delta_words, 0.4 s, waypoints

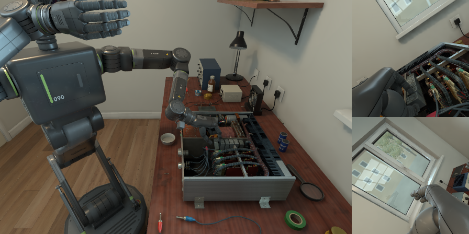R -138 20 504, 88 -9 46, 47 2 -88, 96, tips 15 -12 123, 21 106 124, 4 106 125, -13 107 122, -28 104 102. L 167 540 657, 41 90 -12, -91 42 0, 12, tips 15 -28 125, 15 -66 126, 7 -43 67, -10 -41 60, -22 -40 54. Camera 684, 0 54 84, 100 1 0

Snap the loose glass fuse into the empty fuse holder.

R right 0 L right 2 up 6 close 1t500499500i500500499m500500502r500500503l500500502
